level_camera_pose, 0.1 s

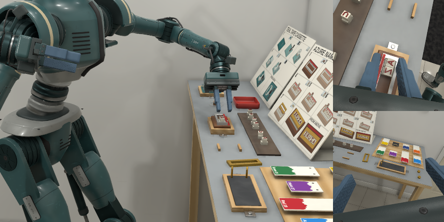R -204 239 1124, 96 24 15, 23 -39 -89, 110. L 200 477 1597, 7 76 -65, -99 0 -12, 26. Base. Camera 554, 1 29 96, 100 -3 0
R449560531596524515523461411110 L550619649507576435401500488026 B500500500

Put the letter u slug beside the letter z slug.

L553615645524577441407500463026
